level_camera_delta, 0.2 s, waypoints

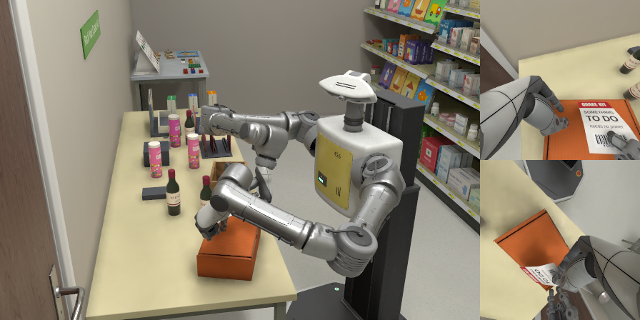R -10 735 1300, -79 52 -32, 57 82 -9, 0, tips 17 42 134, 18 55 135, 7 48 72, -11 45 63. L -71 768 1228, 24 85 48, 92 -36 17, 5, tips 16 -36 134, 17 -67 137, 7 -47 80, -11 -44 71. Base. Camera 907, 0 41 91, 100 1 0

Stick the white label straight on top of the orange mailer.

R499501502t501503499i501496499m500500501r500500500 L500500500500500500499t500500500i500500500r500500500 B500500500
